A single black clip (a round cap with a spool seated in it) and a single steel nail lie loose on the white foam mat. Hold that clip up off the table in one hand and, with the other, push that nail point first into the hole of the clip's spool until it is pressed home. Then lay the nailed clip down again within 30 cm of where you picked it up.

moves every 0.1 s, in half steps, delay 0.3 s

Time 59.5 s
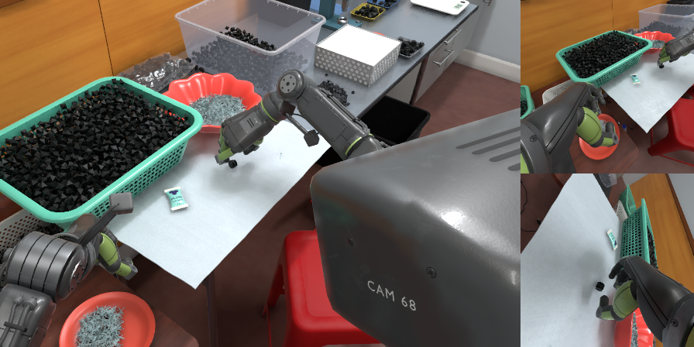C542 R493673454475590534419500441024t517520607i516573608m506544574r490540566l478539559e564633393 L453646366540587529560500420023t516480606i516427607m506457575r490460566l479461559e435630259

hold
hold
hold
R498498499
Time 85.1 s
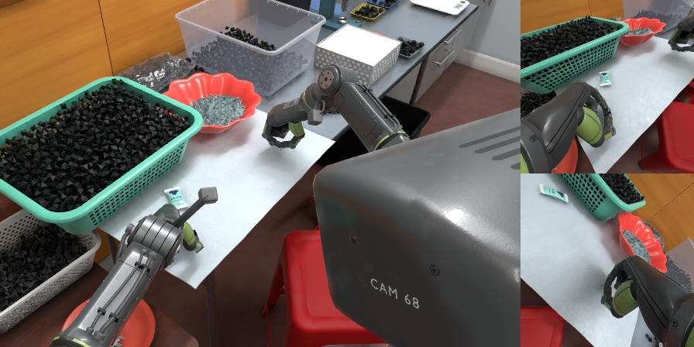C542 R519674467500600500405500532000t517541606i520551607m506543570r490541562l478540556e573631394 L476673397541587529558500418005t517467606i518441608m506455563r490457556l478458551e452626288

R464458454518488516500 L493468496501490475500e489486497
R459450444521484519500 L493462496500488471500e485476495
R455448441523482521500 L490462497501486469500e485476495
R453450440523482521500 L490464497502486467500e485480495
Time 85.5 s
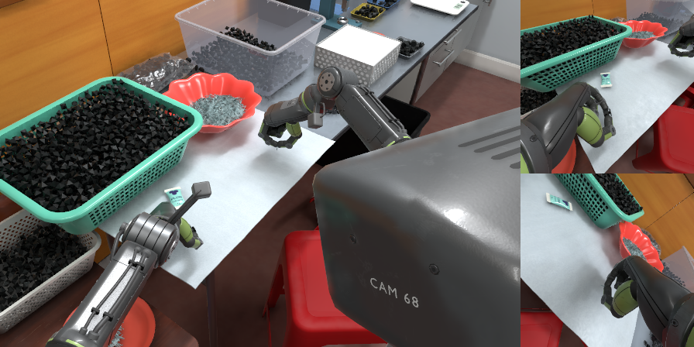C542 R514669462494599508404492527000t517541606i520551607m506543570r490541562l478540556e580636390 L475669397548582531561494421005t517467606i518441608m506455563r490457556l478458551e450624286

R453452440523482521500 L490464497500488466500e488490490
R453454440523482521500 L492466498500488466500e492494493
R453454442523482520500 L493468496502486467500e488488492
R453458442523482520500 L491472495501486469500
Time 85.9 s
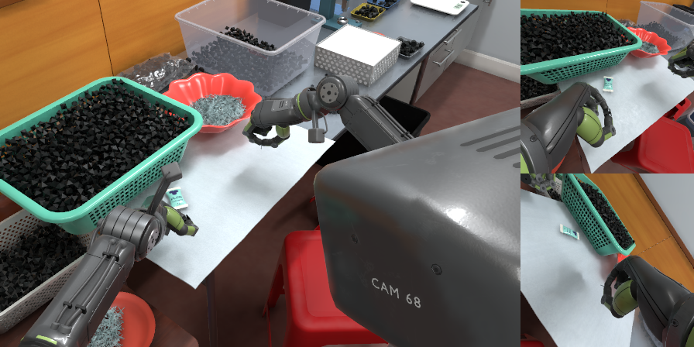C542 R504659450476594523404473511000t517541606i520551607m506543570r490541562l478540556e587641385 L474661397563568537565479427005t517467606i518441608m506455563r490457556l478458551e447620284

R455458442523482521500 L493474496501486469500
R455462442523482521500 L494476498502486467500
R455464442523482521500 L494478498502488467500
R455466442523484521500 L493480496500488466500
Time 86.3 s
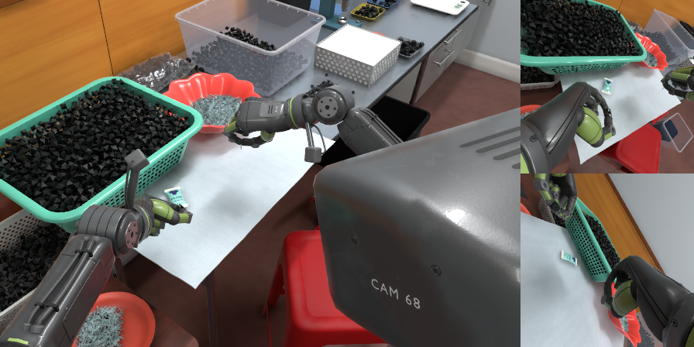C542 R493649438458584535409458492000t517541606i520551607m506543570r490541562l478540556e588647381 L472653397574550545565463434005t517467606i518441608m506455563r490457556l478458551e444620282

R455466442525484520500 L493482496500486466500
R455468442525482520500 L495484496501486469500
R454470444523482520500 L497486497502488473500
R455474447521484519500t502504498i500498499m500500501 L499490498501492482500
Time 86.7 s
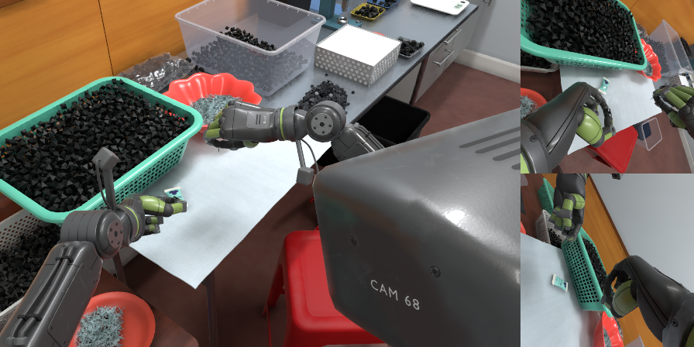C542 R482641426441569542419448473000t517541606i520551607m506543570r490541562l478540556e585653377 L471648397579530553560447440005t517467606i518441608m506455563r490457556l478458551e444624279

R461480449520486518500e471526479 L499492498502496488500
R470492453515488513500e477524479 L501496496500498494500
R479502458510492509500
R490510466
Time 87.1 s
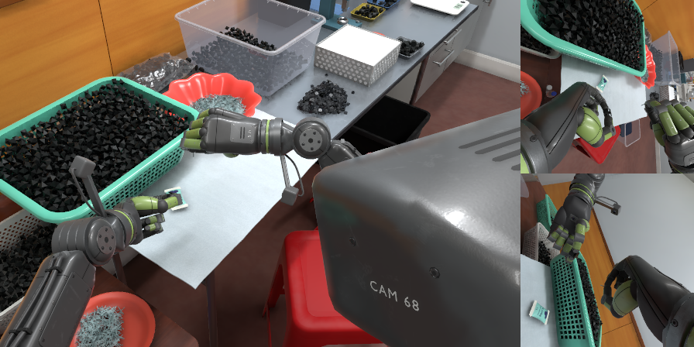C542 R472635415427551544432443453000t517541606i519551607m507543570r490541562l478540556e580658373 L470645397579516559554437444005t517467606i518441608m506455563r490457556l478458551e444627278

R494516471 L501496498
R498514479
R498508485
hold
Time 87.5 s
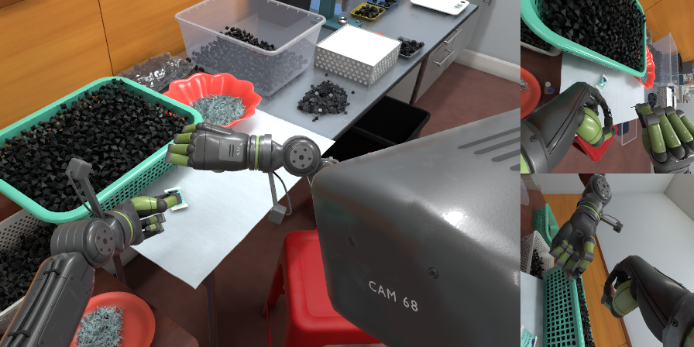C542 R468636407422544544438442447000t517541606i519551607m507543570r490541562l478540556e579661369 L470645397579515559553436444005t517467606i518441608m506455563r490457556l478458551e444627278

hold
hold
hold
hold
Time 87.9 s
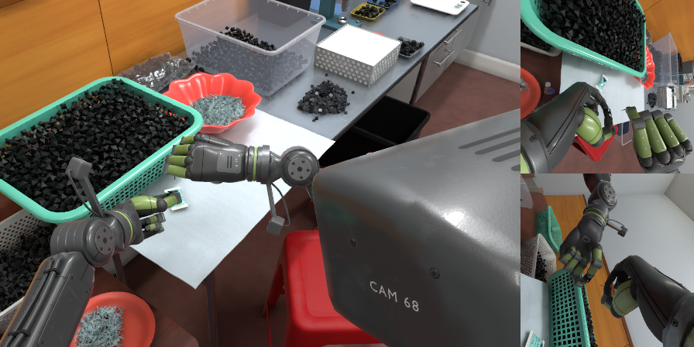C542 R467638404422544544438442447000t517541606i519551607m507543570r490541562l478540556e579662367 L470645397579515559553436444005t517467606i518441608m506455563r490457556l478458551e444627278

R501500496497502503500
R501504496492504506500
R502506494484508510500
R500508492479512513500
R501512490479512515500
R500512492479512515500
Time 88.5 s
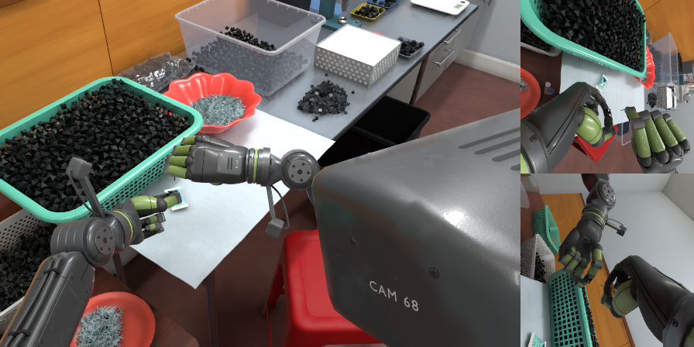C542 R467639404421544543439438451000t517541606i519551607m507543570r490541562l478540556e579664364 L470645397579515559553436444005t517467606i518441608m506455563r490457556l478458551e444627278

R502508494484510512500
R502504494489506509500
hold
R499498498498502501500
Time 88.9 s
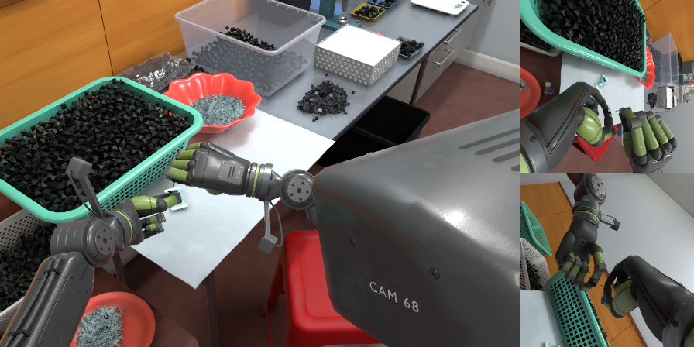C542 R467642403421543543442425468000t517541606i519551607m507543570r490541562l478540556e578670355 L470645397579515559553436444005t517467606i518441608m506455563r490457556l478458551e444627278

hold
hold
hold
R500500494
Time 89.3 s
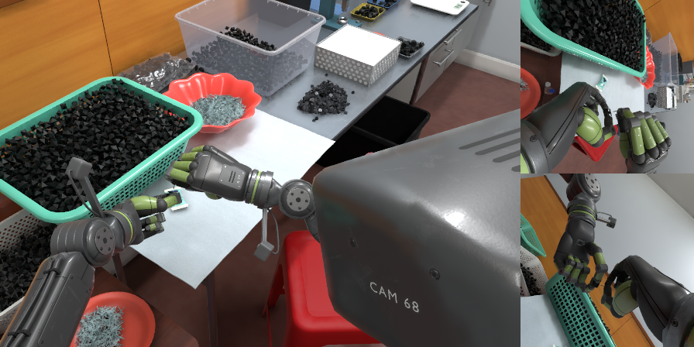C542 R467642402420542543444422473000t517541606i519551607m507543570r490541562l478540556e577670354 L470645397579515559553436444005t517467606i518441608m506455563r490457556l478458551e444627278

R498502493
hold
R499500496
R500500494
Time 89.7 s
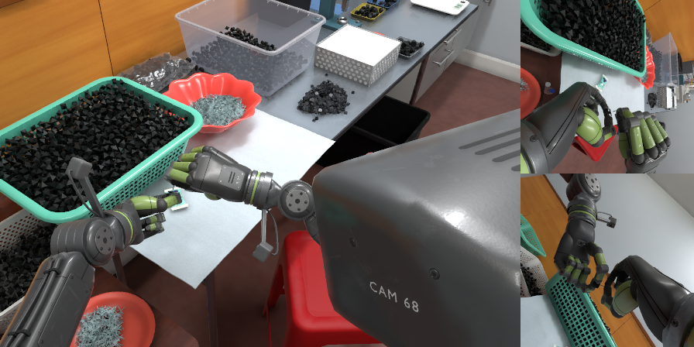C542 R467643402420542543444422473000t517541606i519551607m507543570r490541562l478540556e577671353 L470645397579515559553436444005t517467606i518441608m506455563r490457556l478458551e444627278

R498500491
R498500491
R498502491
hold
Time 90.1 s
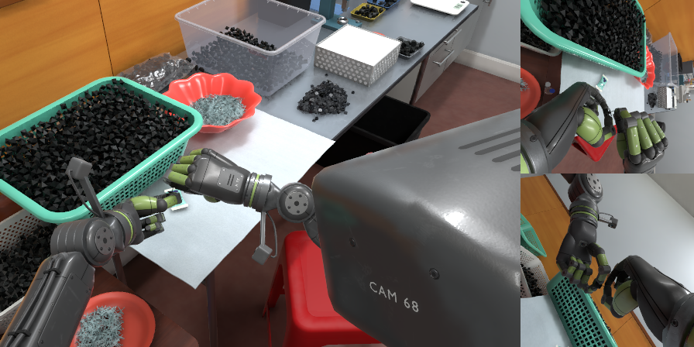C542 R467643401421542543444422473000t517541606i519551607m507543570r490541562l478540556e577671353 L470645397579515559553436444005t517467606i518441608m506455563r490457556l478458551e444627278

hold
hold
hold
hold
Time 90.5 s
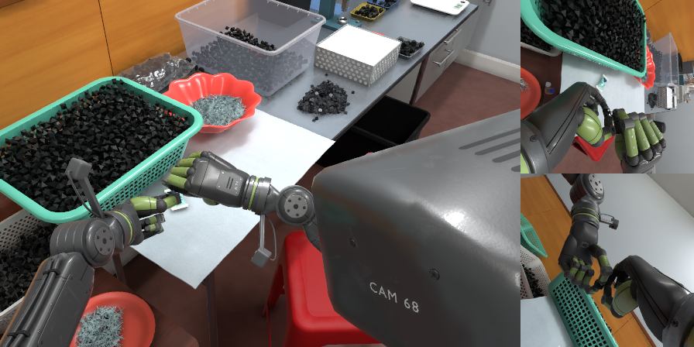C542 R466644400421542543444422473000t517541606i519552607m507543570r490541562l478540556e577671352 L470645397579515559553436444005t517467606i518441608m506455563r490457556l478458551e444627278

R502496501
R501494502
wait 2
R501496498
hold
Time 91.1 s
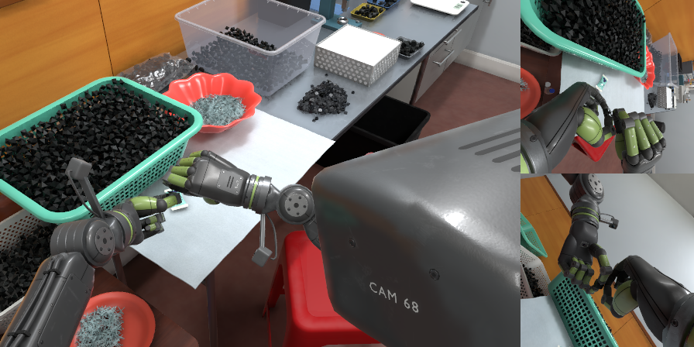C542 R467643401420542543444422473000t517541606i519552607m507543570r490541562l478540556e577671353 L470645397579514559553436444005t518467606i518441608m506455563r490457556l478458551e444627278

hold
R500496500
R502496501
R502496501
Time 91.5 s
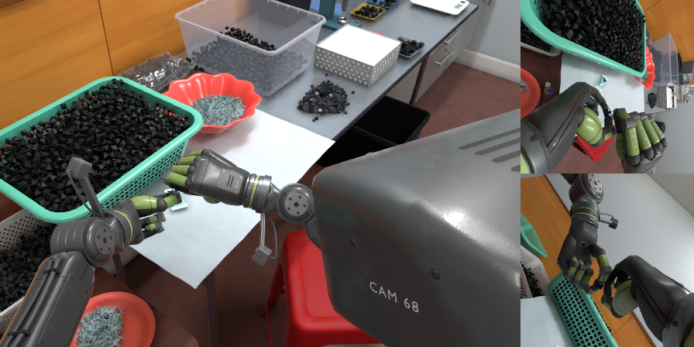C542 R467643401421542543443422473000t517541606i519552607m507543570r490541562l478540556e577671353 L470645397579515559553436444005t518467606i518441608m506455563r490457556l478458551e444627278

hold
hold
hold
R499498496
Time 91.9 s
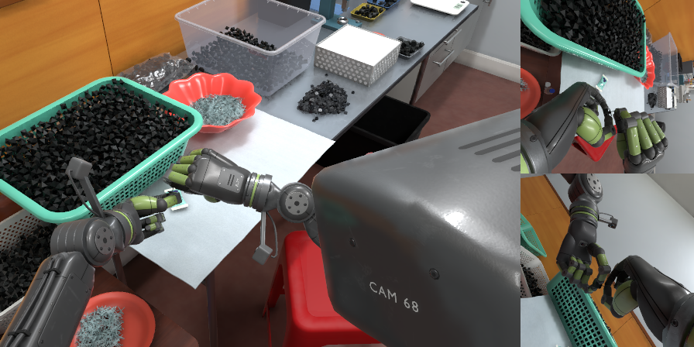C542 R467643402421542543444422473000t517541606i519552607m507543570r490541562l478540556e577671353 L470645397579515559553436444005t518467606i518441608m506455563r490457556l478458551e444627278

R498500493
R498502491
hold
R499498496
Rt501503499
Rt500501500i500499500
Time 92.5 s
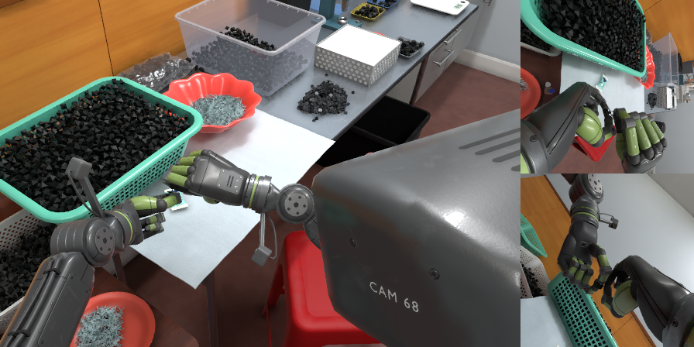C542 R467644401421542543444422473000t517541606i519552607m507543570r490541562l478540556e577671352 L470645397579515559553436444005t518467606i518441608m506455563r490457556l478458551e444627278

Rt500499500i500501500
Rt500496500i499503500
Rt500494500i499505500
Rt500494500i499509500m500500502r500500502l500500501
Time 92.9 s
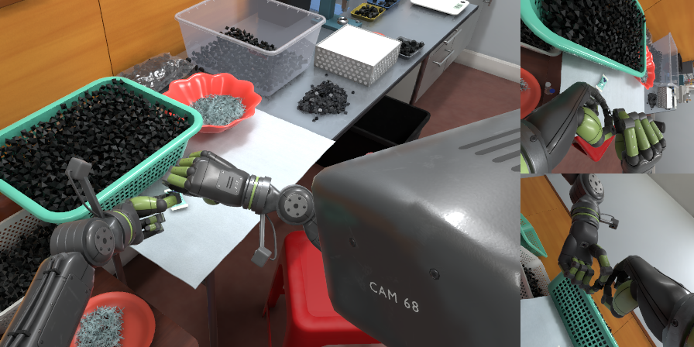C542 R466644400421542543444422473000t517541606i519552608m507543570r490541562l478540556e577671352 L470645397579515559553436444005t518467606i518441608m506455563r490457556l478458551e444627278

Ri499507500l500500502
Rt500497500m500500502
Ri500501500m500500502r500500502
R501494502l501500501
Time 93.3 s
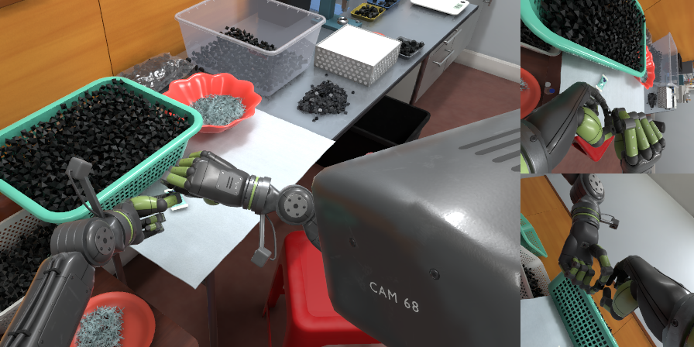C542 R466644400421542543444422473002t517535606i518559608m507543572r491541563l478540557e577671352 L470645397579515559553436444005t518467606i518441608m506455563r490457556l478458551e444627278

R503490509
R504488514
R502490513l500499501
R502492509
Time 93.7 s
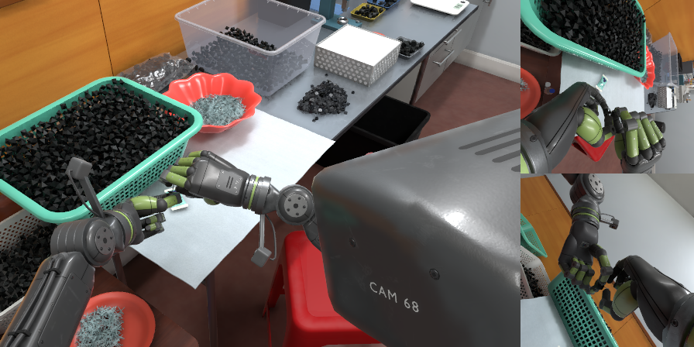C542 R467643401421542543444422473005t517533606i518561608m507543574r491541565l479540559e577671353 L470645397579515559553436444005t518467606i518441608m506455563r490457556l478458551e444627278

hold
hold
Rt500504500i500495500
hold
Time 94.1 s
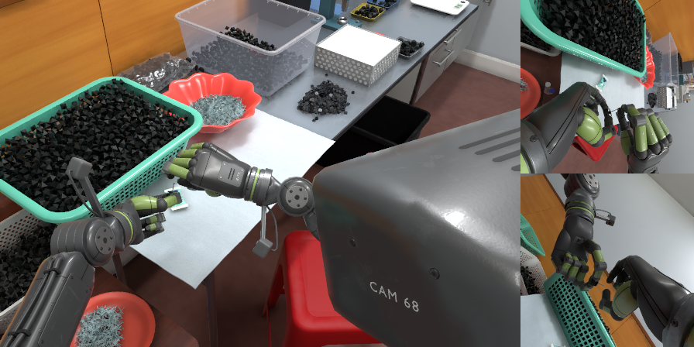C542 R467642404421542543444422473005t517533606i518561608m507543574r491541566l479539560e577670355 L470645397579515559553436444005t518467606i518441608m506455563r490457556l478458551e444627278

Ri501495500
Rt501502500i501495500
Ri501495500
Rt500502500i500496500
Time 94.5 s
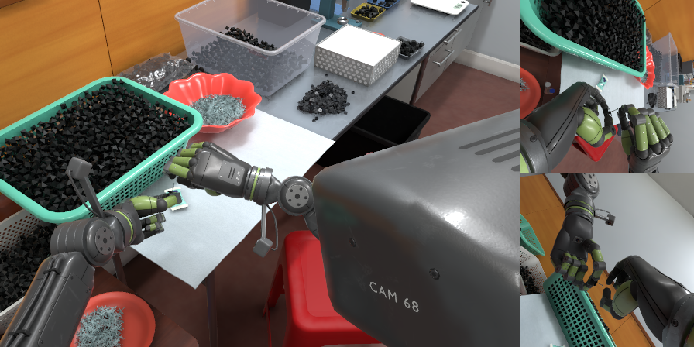C542 R467642404421542543444422473000t517536606i519557608m507543574r491541566l479539560e577670355 L470645397579515559553436444005t518467606i518441608m506455563r490457556l478458551e444627278

Rt500502501
Rt500503501
Rt500504500
Rt500501499i500498499
Rt500502498i501496498m500500498r499500498l500501498
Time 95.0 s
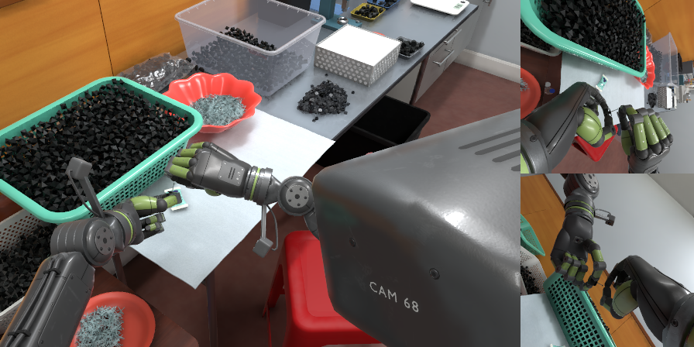C542 R467642404421542543444422473000t518540607i519552608m507543574r491541566l479539560e577670355 L470645397579515559553436444005t518467606i518441608m506455563r490457556l478458551e444627278

Rm500500497r499500497l501500497
Rm500500497r500500497l501500497
Rm500500497r500501497l500500498
hold
Rm500500498l500501499
R497498495
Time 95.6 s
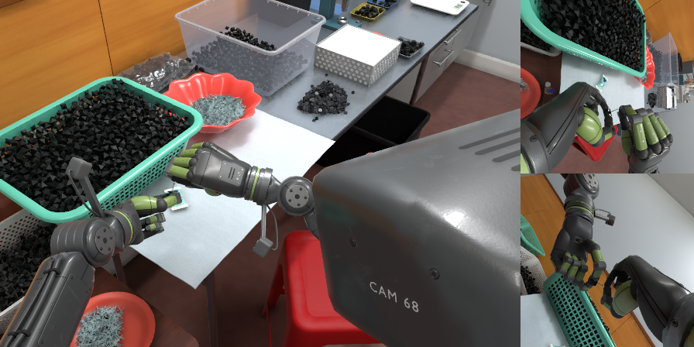C542 R467642404421542543444422473000t517540606i520551608m507543571r490540562l479539557e577670355 L470645397579515559553436444005t518467606i518441608m506455563r490457556l478458551e444627278

R495500494
R498502493i500498499l500500499
R498502491t500502499e496504493
R499500489e496504493
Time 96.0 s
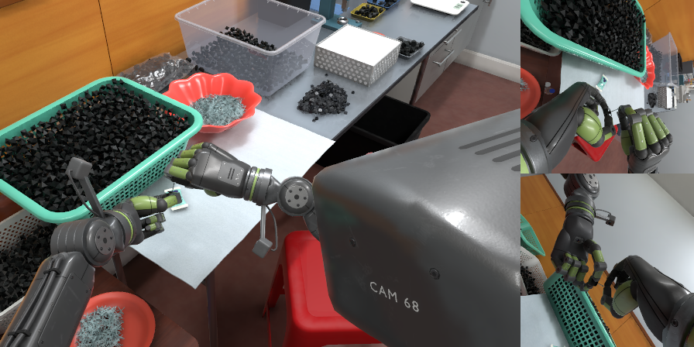C542 R466642404420542543444422473000t517540606i520551608m507543568r490541561l479540556e577670355 L470645397579515559553436444005t518467606i518441608m506455563r490457556l478458551e444627278

R501500490t501503498i501497498l501500500e499502496
R499500489e499502496
R498502491t501504498e499502496
R498504491t501505498i500496498e499502496
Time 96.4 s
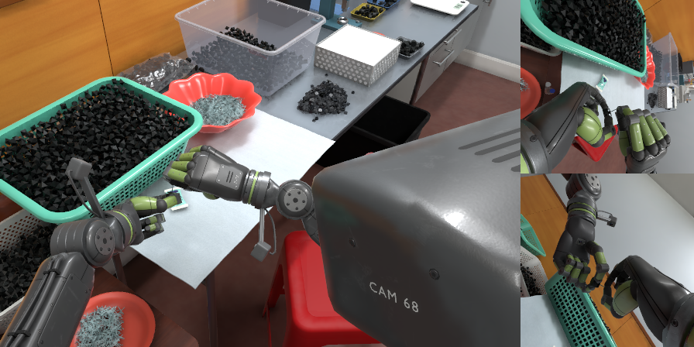C542 R466643402421542544444422473000t517540606i520550607m507543568r490541561l478540555e577671354 L470645397579515559553436444005t517467606i518441608m506455563r490457556l478458551e444627278

R499504489i500495497e500502494
R497504489t502506497e500502494
R497506489t502507496i501494496e499502496
R497506489i502493496e502502494
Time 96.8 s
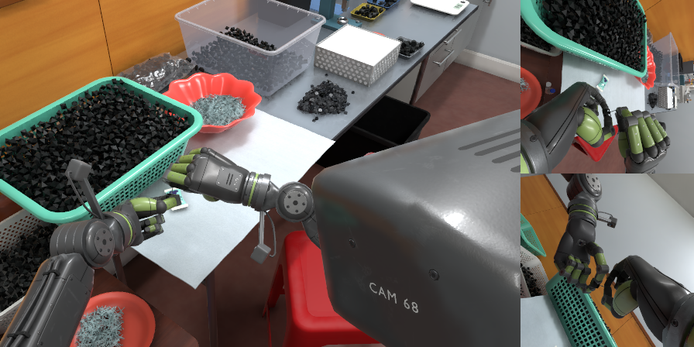C542 R466643402421542544444422473000t516540606i519550608m507543568r490541561l479540555e577671353 L470646397579515559554436445005t516467606i518441608m506455563r490457556l478458551e444627277

R498506487t503508495e500502494
Ri502492495m500501499r500500499e499502496
hold
Rt503510494i502491494l500500499
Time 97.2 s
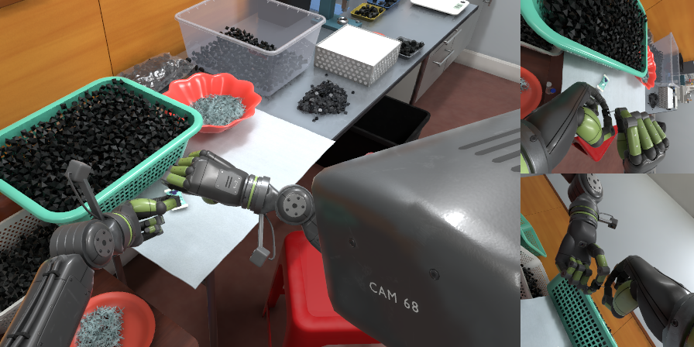C542 R466644401421542544444422473000t515540606i519550608m507543568r490541561l479540555e577671352 L469646397579515559554436445004t516467606i518441608m506455563r490457556l478458551e444627277

hold
Rt503511493i502490493m500500499r500500499l500501499
hold
Rt504512493i503489493r500501499 Lt506481491i505520487
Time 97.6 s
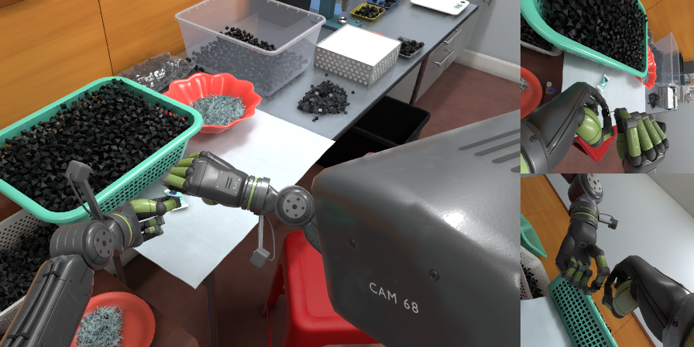C542 R466644400420542544444422473000t515541606i519550608m507544567r490541560l479540554e577671352 L470646397579515559554436445004t515467606i518441608m506455563r490457556l478458551e444627277

Rt504512492i502488492m500500499r500501499l500500499
hold
Rt504513491i503487491m500500499r500500499
R498506491
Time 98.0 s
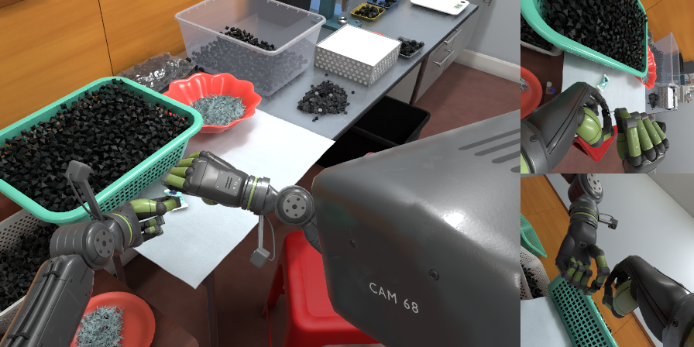C542 R466644400420542544444422473000t515541606i519550608m507544566r490542559l478541553e577671352 L470646397579515559554436445005t516467606i518441608m506455563r490457556l478458551e444627277

R497506489t505515491i503486490m500500499r500500499l500501499
R497506489
Rt505516490i503485489m500501498r500501498
hold
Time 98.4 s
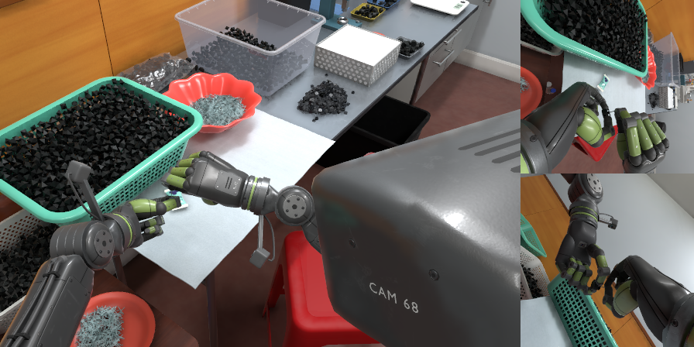C542 R466644400421542544444422473000t515542606i519550607m507544565r490542558l478541552e577672352 L469646397579515559554436445005t516467606i518441608m506455563r490457556l478458551e444627277

Rt505499502i499504502m499500502r500499502l501499502
Rm499499506r500498505l501498504
Rm500499507r500498506l501498505
Rt507499501m500499506r500499505l500499504
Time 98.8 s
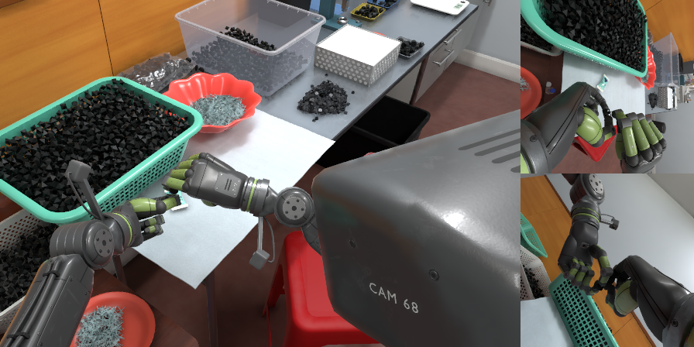C542 R466644400421542544444422473000t511546604i520545605m507545564r490542557l478541552e577672351 L470646397579515559553436445005t518467607i518441608m506455563r490457556l478458551e444627277

Rt507501500i500500499l500500503
Rt507502499i500499499
Rt508504498i501497498l501500500
Rt508505498i501496498m500500499r500500499l501500498
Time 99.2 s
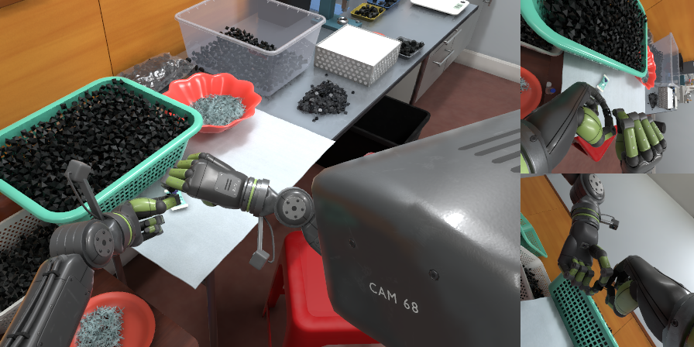C542 R466644400421542544444422473000t511544605i520550607m506543572r490540564l478539558e577672351 L469646397579515559554436445005t518468607i518441608m506455563r490457556l478458551e444627277

R498504491t507503499i500498499m500500498r500501498
R499506489t507498502i499503502m500500499r500500499l500500499
R497506489i499502502m500500497r500501498l500501498
R497504489i500502501m500501500r499500500l500500501
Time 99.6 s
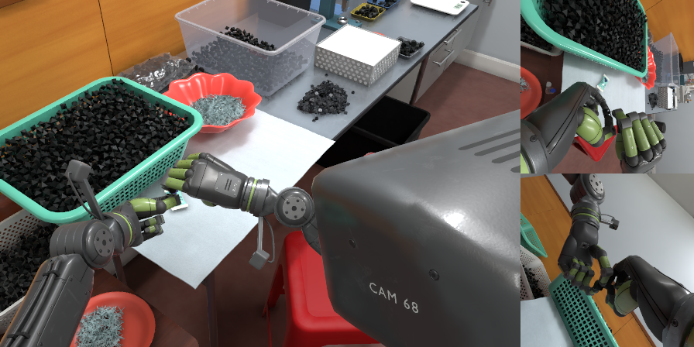C542 R466644400421542544444422473000t511545605i520548606m506543571r490541563l479539557e577672351 L470646397579515559554436445005t518467607i518441608m506455563r490457556l478458551e444627277

Rt507500500i500501500m500500502r500500501
Rt507500500m500500503r500499503l500499502
Rt507502499i500498499
Rt508506497i501495497m500500499r500500499
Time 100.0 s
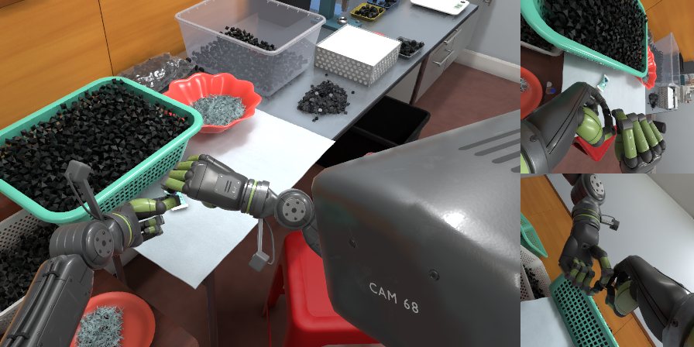C542 R466645399421542544444422472000t510544606i520550607m506544571r490541563l479540557e577672351 L469646397579515559554436445005t518467607i518441608m506455563r490457556l478458551e444627277

Rt508505498i501496498m500500498l500501498
Rt507500501i499501501l500501499
Rt506497502i499503502m500500501r500500501l501500500
Rt506497501i499503501m500500503r500500502l501499502
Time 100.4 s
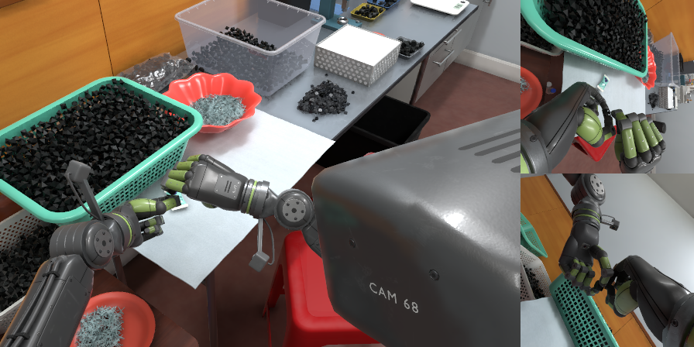C542 R466645399421542544444422473000t511545605i520548606m506543571r490540563l478539557e577672351 L469646397579515559554436445005t517467606i518441608m506455563r490457556l478458551e444627277

Ri501502500r500500502
Rt508506496i502495496m500500501r499500500
Rt509514491i503487491m500500497r500500497l500500498
hold
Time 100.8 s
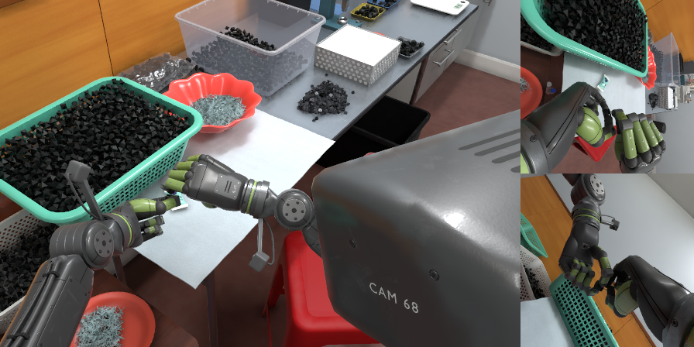C542 R466645399421542544444422472000t510543605i520551607m506543573r490540565l479539558e577672351 L469646397579515559554436445005t517467607i518441608m506455563r490457556l478458551e444627277

Rt505496503i498504503m500500497r500500497l500500497
Rm500500499r500501500l500501500
R498502493m500500502r500500502l500500502
R501500498t507499501i500502500m500500503r500500503
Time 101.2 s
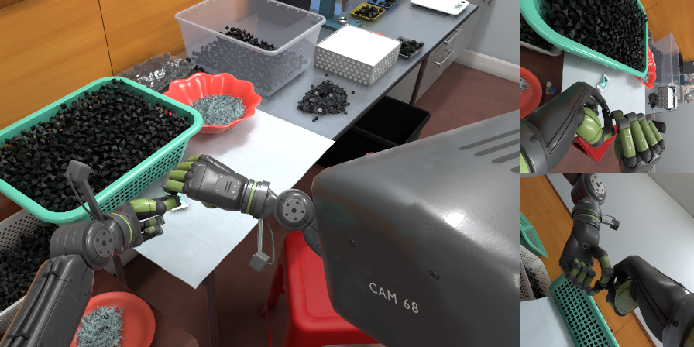C542 R466645399421542544444422473000t511547603i520546605m507543570r490540562l479539556e577672351 L469646397579515559554436445005t517467606i518441608m506455563r490457556l478458551e444627277

R501496502i500501500
R501496502t506495501i499505500m500500502r500500502l500500501
R501494504t504490501i498511501m500500502l500500501
R502492507t505487503i498513501l500500501
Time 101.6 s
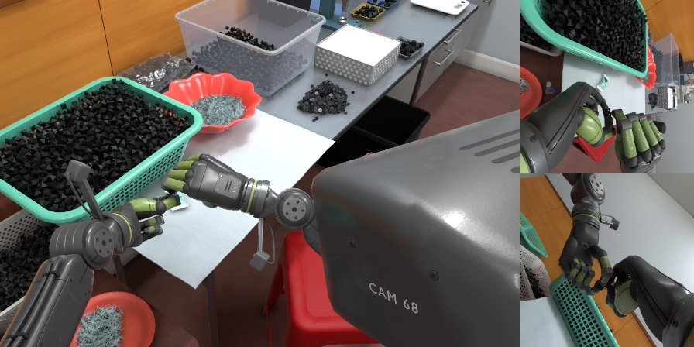C542 R466644400420542543444422473000t511544605i520550607m507543572r490540564l479539558e577672352 L470646397579515559553436445005t518468607i518441608m506455563r490457556l478458551e444627277

R505490512t506488503i499508501r500500501 L502494499502502501500
R509484519t506491502 L504498499503502505500
R517478528t503497500 L506508500503506511500
R529478534t500501499e514486523 L509512498505510518500
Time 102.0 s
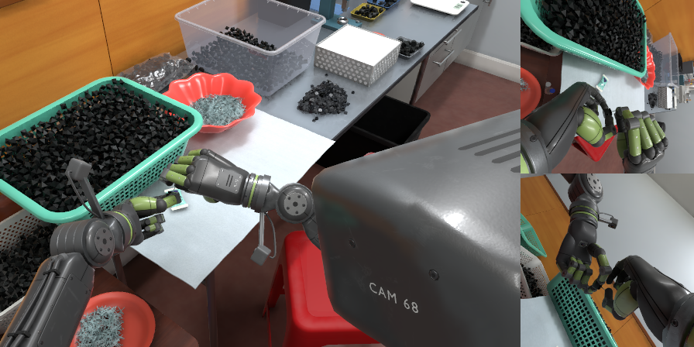C542 R467643402421543543443422473005t516532607i518562607m507543574r490540566l478539559e577671353 L470645397579514559553437444005t519468607i518441608m506455563r490457556l478458551e444627278

R541480537e521486519 L511516499507512525500
R552482536e529486515 L513518500508514530500
R556486536t499501500e530486511 L512518502507514531500
R554488535e527488508 L512520502507514533500t502480489
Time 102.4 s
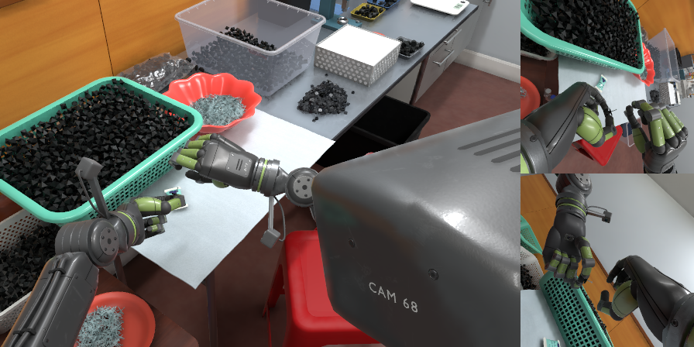C542 R473639410420542543444422473007t518530606i518562608m507543574r490540566l478539559e580668358 L472648398581523555557446438005t519468607i518442608m506455563r490457556l478458551e445627279

R544490528e519490506 L511522499509514534500
R530492517501500498500e511494503 L509522498507514533500
R518494510e505496504 L509524498505512533500
Re503498503 L508524500504510535500
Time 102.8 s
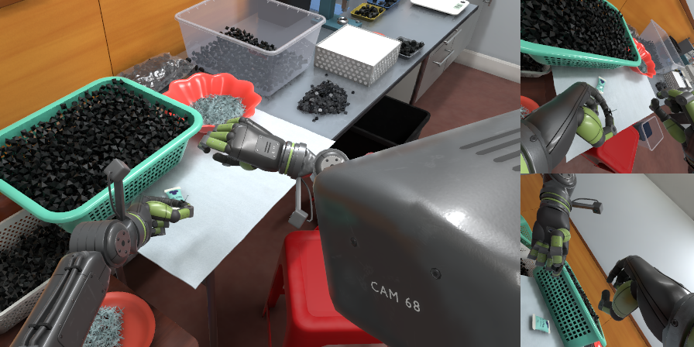C542 R484637418420542543444422473007t517531606i518562608m507543574r490540566l478539559e586665360 L474654398578541548561465429005t519468607i518442608m506455563r490457556l478458551e446626281

L508526500502510534500
L507526498500510534500
R501496498 L504530495498510535500
L504532495496508534500e509484519
